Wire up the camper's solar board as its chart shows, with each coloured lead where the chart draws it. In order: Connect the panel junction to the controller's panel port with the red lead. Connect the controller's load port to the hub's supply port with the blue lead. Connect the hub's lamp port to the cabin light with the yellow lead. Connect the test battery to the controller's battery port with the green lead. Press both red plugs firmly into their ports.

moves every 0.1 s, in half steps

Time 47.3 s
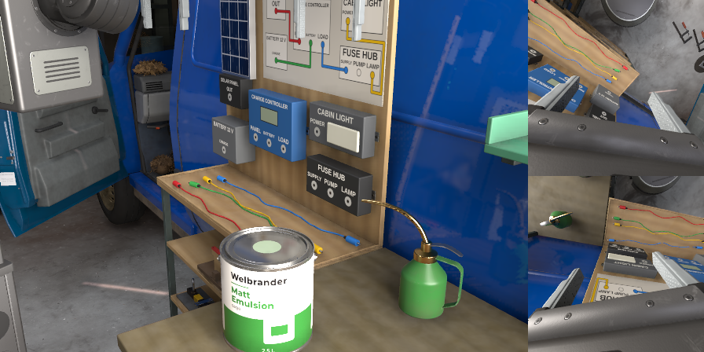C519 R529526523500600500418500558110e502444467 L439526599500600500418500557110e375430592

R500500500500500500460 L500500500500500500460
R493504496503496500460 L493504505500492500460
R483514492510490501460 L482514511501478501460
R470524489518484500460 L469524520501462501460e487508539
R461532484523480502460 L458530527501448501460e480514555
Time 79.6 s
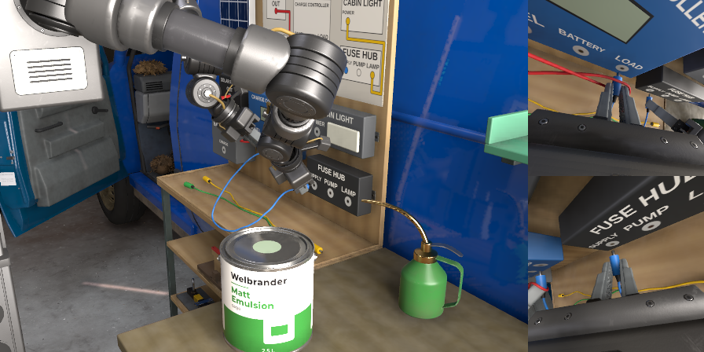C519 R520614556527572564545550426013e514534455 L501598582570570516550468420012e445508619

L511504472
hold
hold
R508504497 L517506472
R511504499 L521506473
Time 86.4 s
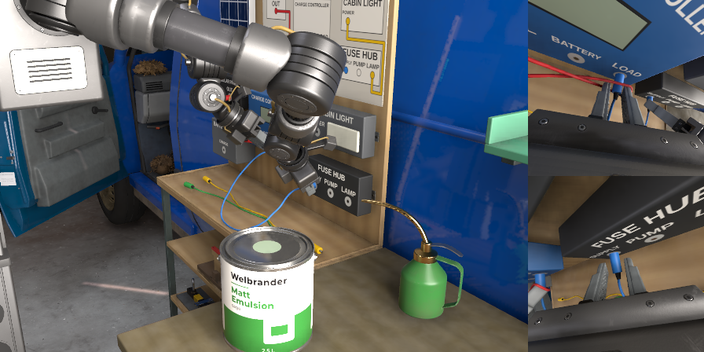C519 R523614558527572564545549426027e515533457 L505599584572567519550469419019e445511619

hold
hold
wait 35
R507504495
R508504494
hold
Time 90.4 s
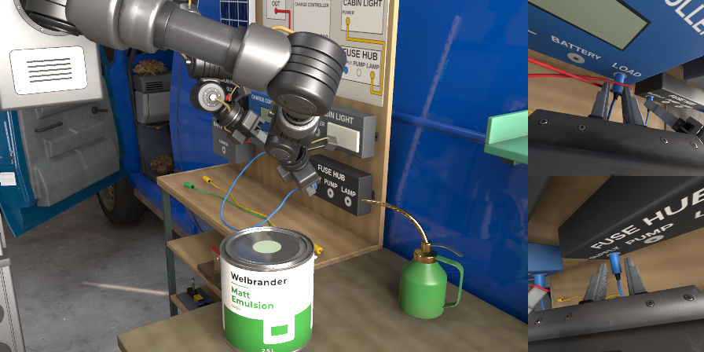C519 R524614558527572564545549426027e515534457 L505599584572567519550469419020e445511619

hold
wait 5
R501492484 L518504473
R496482475 L523504475
R494472465 L524504476
R492468464 L524504473
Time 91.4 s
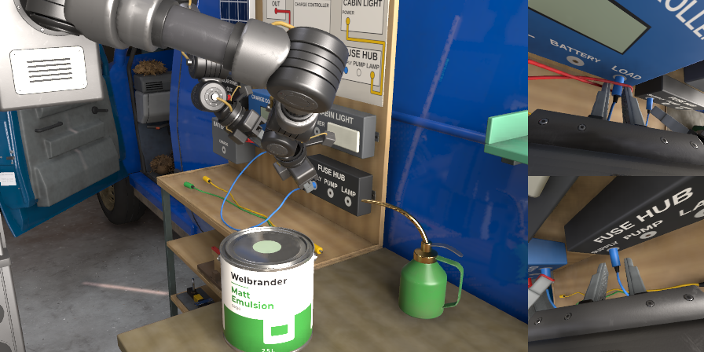C519 R522610554527572564545549425027e515531453 L506599585572567519550469419020e445511619

R495468466 L524504473
R496476472
R500488482
R505498488
hold
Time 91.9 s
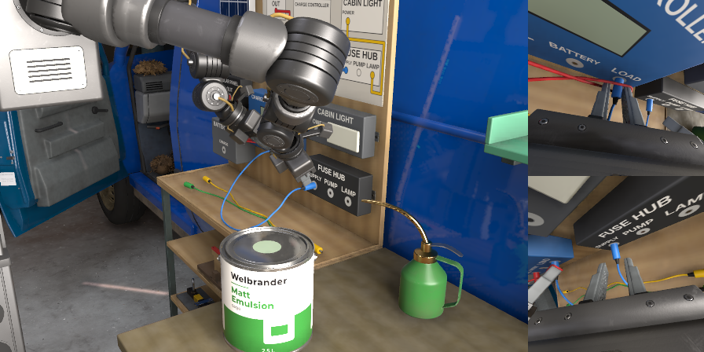C519 R520605550527572564545549426027e515528448 L507599585572567519550469419020e445511619

hold
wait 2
L518504471493506496481
hold
hold
L517506472493506499500
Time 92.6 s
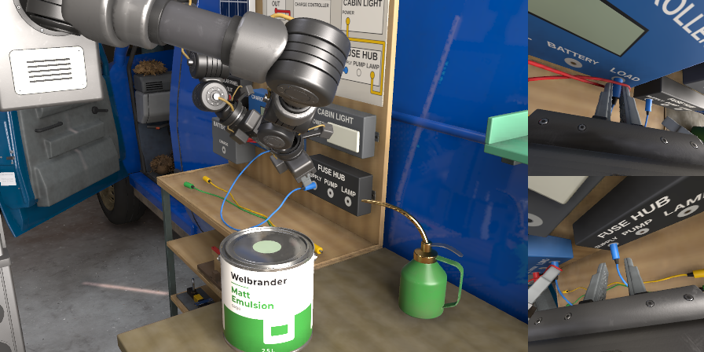C519 R520605550527572564545549426027e514528447 L507599584572566519550469419013e445511620

hold
hold
hold
L512506468
L507506466492506500500
L501508460
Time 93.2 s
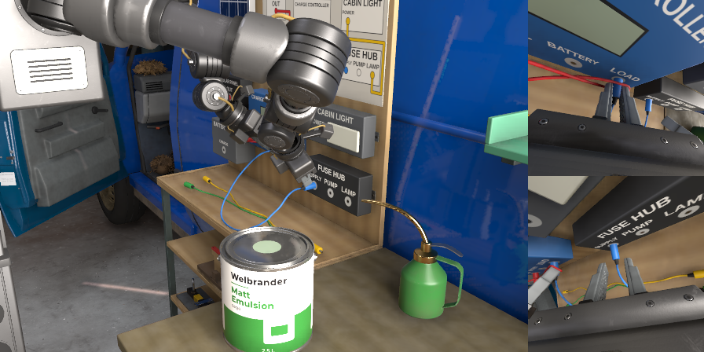C519 R521606550527572564545549426027e515528447 L507599584572567519550469419013e445511620

L495508458
L487508454492508503500
L483506450492508503500
L474506448
L469506445492506500500
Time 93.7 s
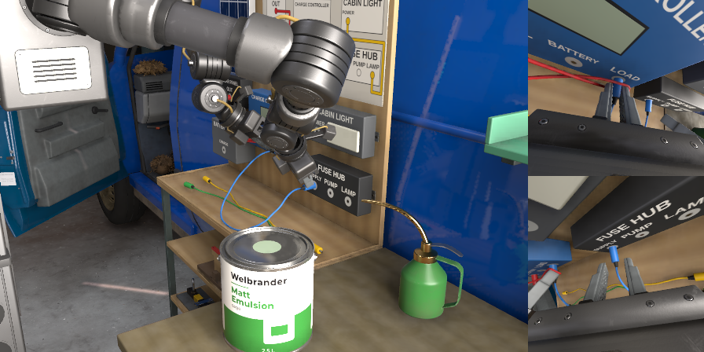C519 R522606551527572564545550425027e515528448 L506599584573565520550469420013e445512619

hold
L473504446
hold
hold
hold
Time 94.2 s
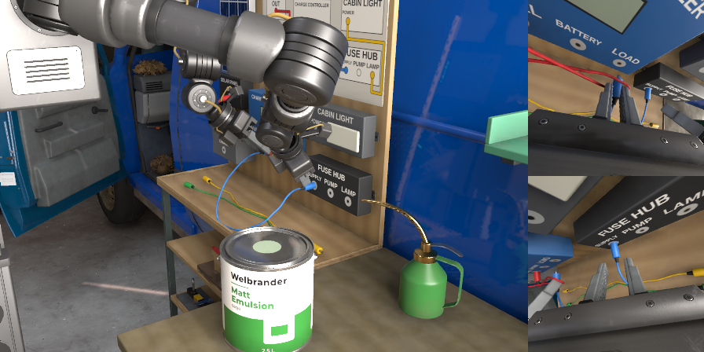C519 R520605550527572564545549426027e514528447 L501599580573566519550468419013e445513618

hold
L507506474493506499500
L487504472492508500500e496492510
L466506475490510502500e493490523
L447512482489512506500e485492535
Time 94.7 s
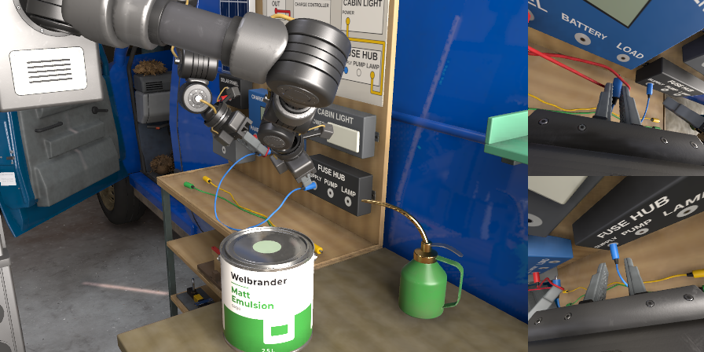C519 R521605549527572564545550426027e514528447 L496600580572568515548467418013e444512620

L432514493489512512500e477494541
L422516503491510519500e480490541
L416514516493506523500e477488538
R497498503 L414514533496502529500e475484540
R497498503 L418514544499500531500e476482542
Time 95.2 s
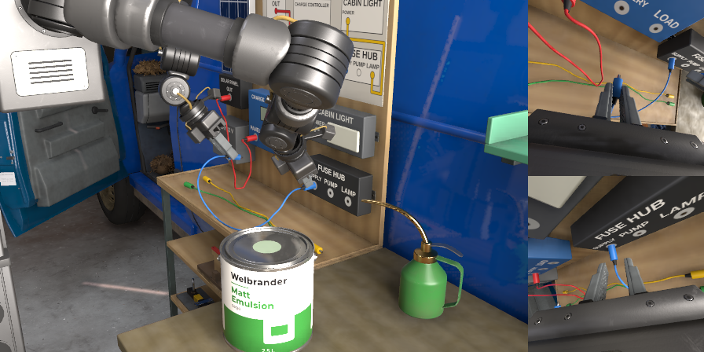C519 R521605549527572564545550426027e514528447 L477603583559580506548471417013e440510630

L425516554498502533500e466476553
L432514558498502533500e461476556
L437496546498502533500
R500498497 L439472529499504531500
L445452502499504526500
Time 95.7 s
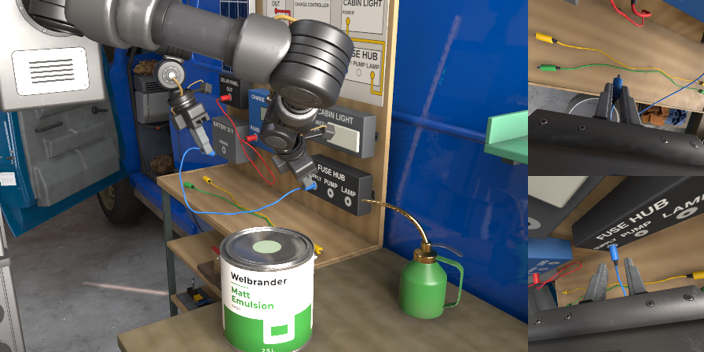C519 R521606550527572564545550426027e515528448 L460602594536593504552483417013e432502641

L454438480500502518500
L463434467499502513500
L470438465499502510500
L477452472499500507500
L485466478500500506500e511456470
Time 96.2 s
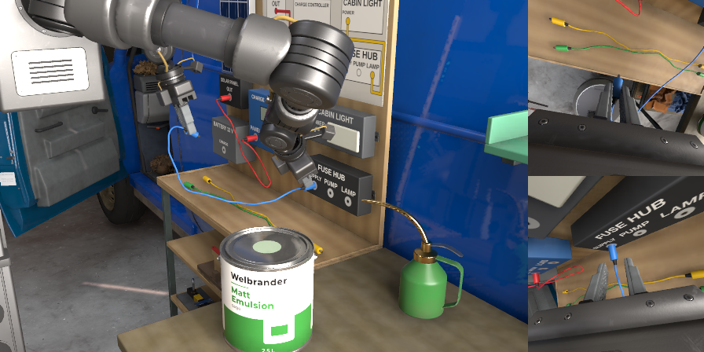C519 R521606549527572564545550426027e515528447 L452587587527596503553487416013e434486636

L491482486
L497492495
hold
hold
hold
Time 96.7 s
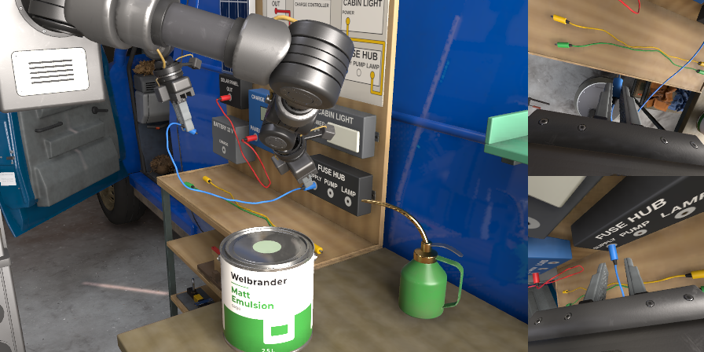C519 R521606549527572564545550426027e515528447 L452586586526596503553488416013e435483633

L519510493501498490500
R500500500 L543520485505496480500
L569532476505494470500
L588536471506494463500
L600538472506492457500
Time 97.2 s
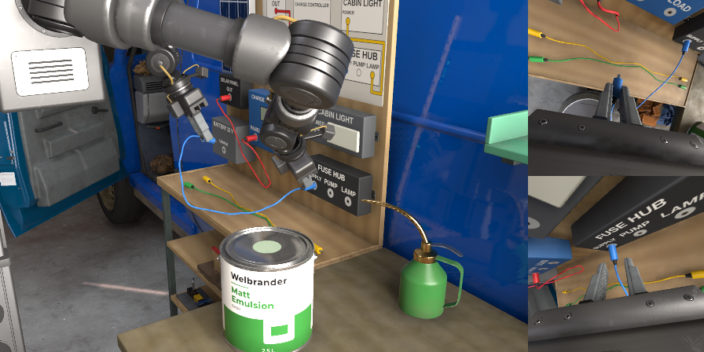C519 R521606549527572564545550426027e515528447 L466592581546589508553480418013e441490625

L606536474507492456500e541562430
L612532482507492456500e528574450
Re501498501 L613526488508492458500e513582474
L605520502505492467500
L596512513503494476500e494544513
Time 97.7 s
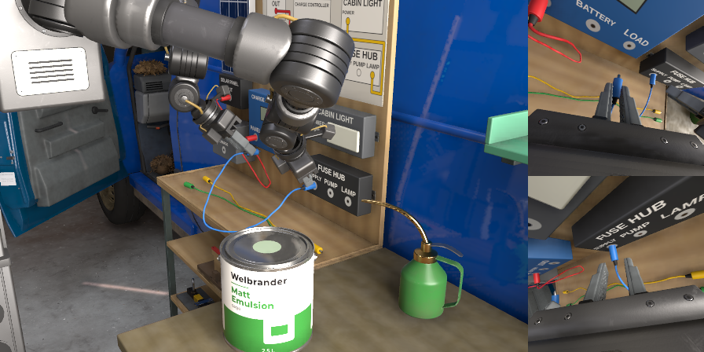C519 R521605549527572564545550426027e515527448 L493599578571569516550468420013e447508615

L573508520502498486500e486532528
L551502521502500491500
L525498514
L509498505
hold
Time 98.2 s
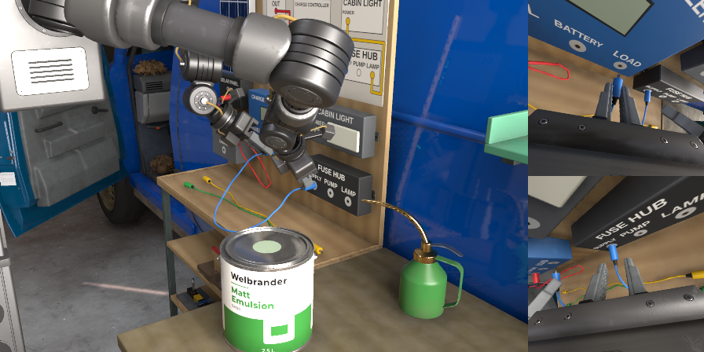C519 R521606549527572564545550426027e515528448 L502600581574565517549466420013e445511619

hold
hold
L503498505
L506496511
L509498511
